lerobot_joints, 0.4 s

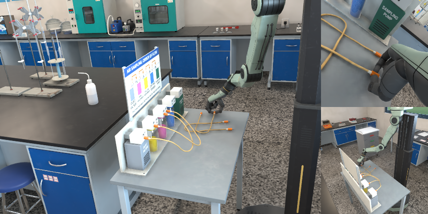R joints 61 20 52 40 -65 -81, 432 -378 8, -1 7 -100, 99 11 0, 0, tips 22 42 128, 24 68 131, 8 54 76, -13 50 68. Torso joints 832. Base. Camera -85 1458 895, 41 -82 -39, -91 -41 -9
{"j1.pos": 61.4, "j2.pos": 19.9, "j3.pos": 51.8, "j4.pos": 39.6, "j5.pos": -65.1, "j6.pos": -81.2, "grip.pos": 0, "thumb_x.pos": 22.2, "thumb_y.pos": 42.4, "thumb_z.pos": 127.7, "index_x.pos": 24.4, "index_y.pos": 68.5, "index_z.pos": 130.7, "middle_x.pos": 8.1, "middle_y.pos": 53.8, "middle_z.pos": 75.8, "ring_x.pos": -13.3, "ring_y.pos": 50.5, "ring_z.pos": 68.1, "t1.pos": 832.2, "forward.pos": 0.0, "left.pos": 0.0, "turn_left.pos": 0.0}

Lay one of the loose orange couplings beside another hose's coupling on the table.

{"j1.pos": 63.7, "j2.pos": 9.8, "j3.pos": 70.5, "j4.pos": 36.7, "j5.pos": -68.1, "j6.pos": -70.3, "grip.pos": 0, "thumb_x.pos": 25.5, "thumb_y.pos": 62.6, "thumb_z.pos": 116.1, "index_x.pos": 29.4, "index_y.pos": 46.5, "index_z.pos": 115.6, "middle_x.pos": 8.1, "middle_y.pos": 53.3, "middle_z.pos": 76.6, "ring_x.pos": -13.3, "ring_y.pos": 52.3, "ring_z.pos": 67.5, "t1.pos": 832.2, "forward.pos": 0.0, "left.pos": 0.0, "turn_left.pos": 0.0}
